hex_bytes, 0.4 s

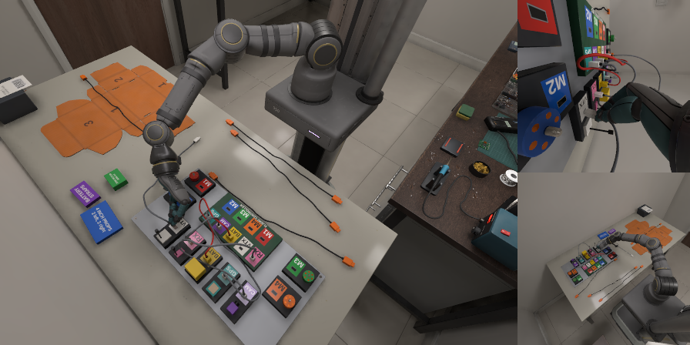R -186 643 297, -29 72 -63, 81 -16 -56, 0, tips 11 38 105, 13 47 106, 6 37 58. Base. Camera 696, 4 82 58, 100 -5 0

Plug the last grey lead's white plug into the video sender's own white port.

81981580A7EB8057F5FF38008008008008008008008027DA800800800
